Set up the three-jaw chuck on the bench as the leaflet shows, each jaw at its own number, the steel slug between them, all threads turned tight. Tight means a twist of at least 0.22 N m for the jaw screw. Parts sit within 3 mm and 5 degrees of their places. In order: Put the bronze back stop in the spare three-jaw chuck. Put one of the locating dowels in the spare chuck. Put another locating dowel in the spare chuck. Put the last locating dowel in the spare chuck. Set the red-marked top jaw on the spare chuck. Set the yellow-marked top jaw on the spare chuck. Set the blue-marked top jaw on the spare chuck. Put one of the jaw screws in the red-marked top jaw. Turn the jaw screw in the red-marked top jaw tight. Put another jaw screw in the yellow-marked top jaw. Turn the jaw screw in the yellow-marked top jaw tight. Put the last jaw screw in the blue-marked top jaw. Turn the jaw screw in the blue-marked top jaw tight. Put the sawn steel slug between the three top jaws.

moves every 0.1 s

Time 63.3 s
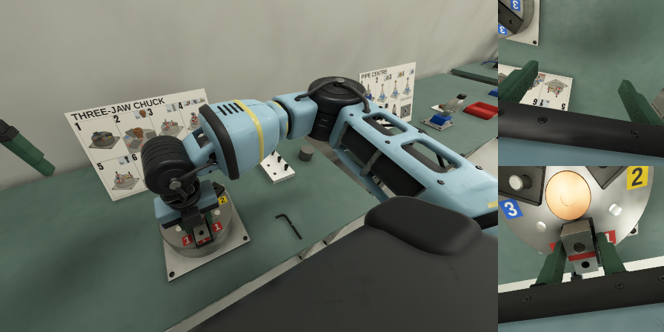C547 R469603294501600500590499544042e538542325 L399557291500600500410500456110e374525221 E474546

R502472501
R513471510
R525480521
R537488531e544494507
R542494535e552498506
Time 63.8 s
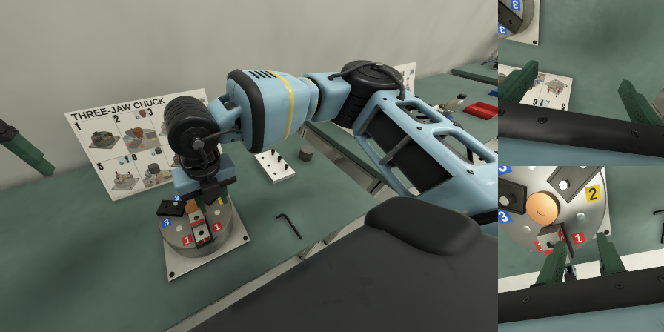C547 R481591304501600501590499544042e551536327 L399557290500600500410500456110e374525221 E474546

R538498531e547500503
R529500524500500500500
R516500513
hold
R500500500
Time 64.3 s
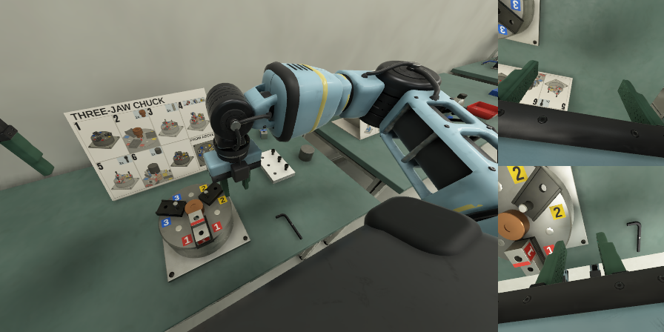C547 R492591312500600500590500544042e567537327 L399556290500600500410500456110e374525221 E474546

hold
hold
B500497503
B499493509
B498488516
B498482523
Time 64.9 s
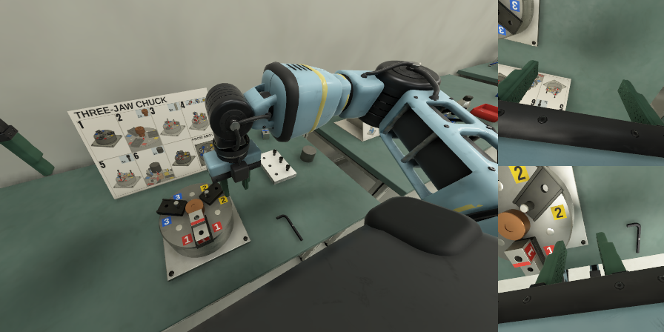C547 R492591312501600500590499544042e567537327 L399556290500600500410500456110e375525221 E474546

B498477529
B497474534
B497471538
B497468542
B497465545
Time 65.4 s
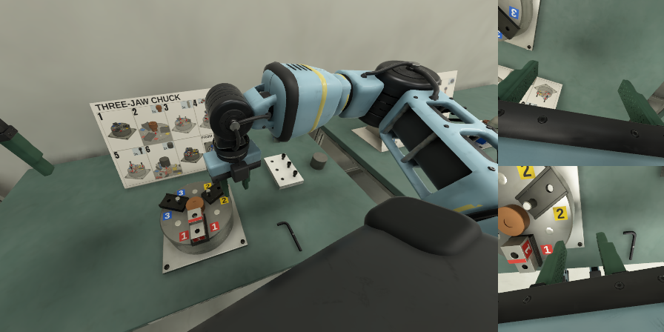C547 R492591312501600500590499544042e567537328 L399556290500600500410500456110e374525221 E474546

B496463548
B496463549
B497463549
B497463547
B497465546
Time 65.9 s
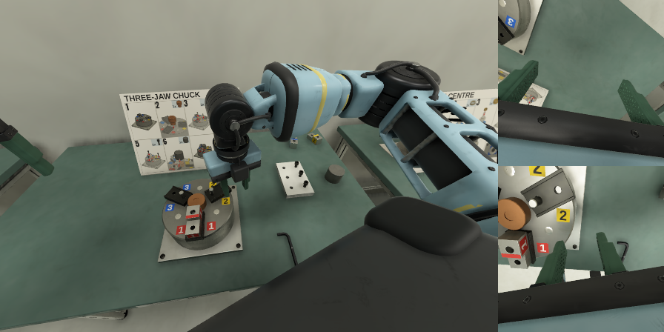C547 R492591312501600500590499544042e566537327 L399556290500600500410500456110e374525221 E474546

B497467543
B497470540
B497473535
B497477530
B498481524
